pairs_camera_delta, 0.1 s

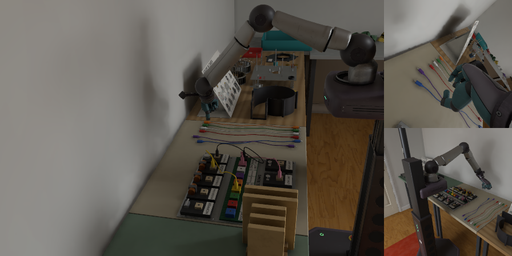R 77 -49 1707, 17 86 49, 5 -50 86, 13, tips 17 27 106, 17 67 107, 6 43 74, -10 41 67, -21 39 59. Base. Camera 885, -6 -89 -46

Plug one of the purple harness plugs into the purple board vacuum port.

position x=-10 y=+19 z=+68 rotation rx=+0.8 ry=-1.3 rz=+15.1 grip=+1 thumb thumb_x=+0 thumb_y=+0 thumb_z=+0 index index_x=+0 index_y=+0 index_z=+0 middle middle_x=+0 middle_y=+1 middle_z=+0 ring ring_x=+0 ring_y=+0 ring_z=+0 little little_x=+1 little_y=+1 little_z=+0 | base forward=+0 left=+0 turn_left=+0.0
